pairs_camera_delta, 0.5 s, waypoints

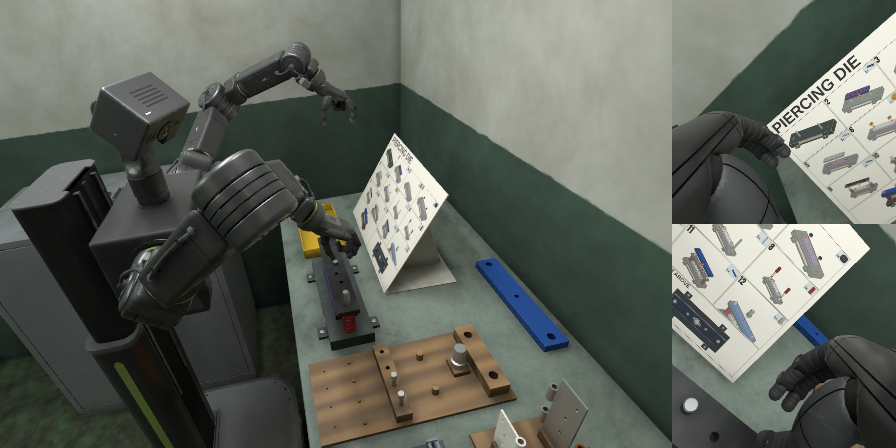R 10 67 856, 10 84 53, 98 -19 11, 24, tips 12 21 105, 20 57 106, 5 57 105, -9 34 54, -18 33 49. L 8 -296 1099, 9 84 54, -98 18 -11, 65, tips 13 0 104, 20 -78 105, 5 -78 105, -8 -34 56, -18 -33 50. Base. Camera 680, -9 -84 -54

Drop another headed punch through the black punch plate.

R: position x=+69 y=+103 z=-159 rotation rx=+0.3 ry=+0.0 rz=+0.5 grip=-1 thumb thumb_x=+0 thumb_y=+0 thumb_z=+0 index index_x=+0 index_y=+0 index_z=+0 middle middle_x=+0 middle_y=+0 middle_z=+0 ring ring_x=+0 ring_y=+0 ring_z=+1 little little_x=+0 little_y=+0 little_z=+0 | L: position x=+0 y=+0 z=-1 rotation rx=+0.1 ry=-0.1 rz=+0.1 grip=+1 thumb thumb_x=+0 thumb_y=+1 thumb_z=+0 index index_x=+0 index_y=-1 index_z=+0 middle middle_x=+0 middle_y=+0 middle_z=+0 ring ring_x=+0 ring_y=+0 ring_z=-1 little little_x=+0 little_y=+0 little_z=-1 | base forward=+0 left=+0 turn_left=+0.0
